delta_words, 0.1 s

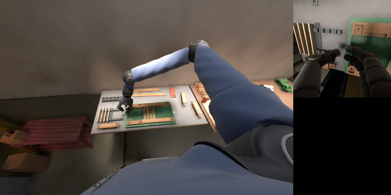R -198 749 465, -26 97 -2, 96 26 9, 12, tips 0 -18 176, 15 16 178, -15 16 178. Base. Head -15 50. Camera 837, 0 77 63, 100 0 0

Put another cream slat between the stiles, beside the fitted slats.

R left 57 up 1 near 2 tipright 4 close 1t500500500i500500500m500500500 B500500500
